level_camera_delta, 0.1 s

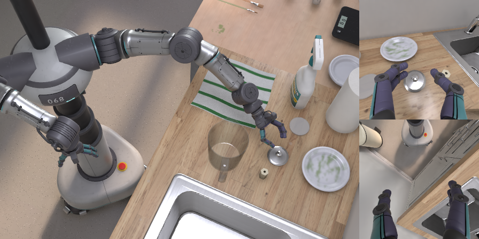R -282 1160 447, 0 100 0, 94 0 35, 83, tips 0 -50 96, 8 49 97, -8 49 97. L 287 1250 540, 59 50 -64, -74 0 -68, 34, tips 0 23 96, 8 -22 97, -8 -22 97. Camera 1355, 0 90 44, 100 0 0

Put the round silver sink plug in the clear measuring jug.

R500514500 L500514500500500500501t500501500i500500500m500500500
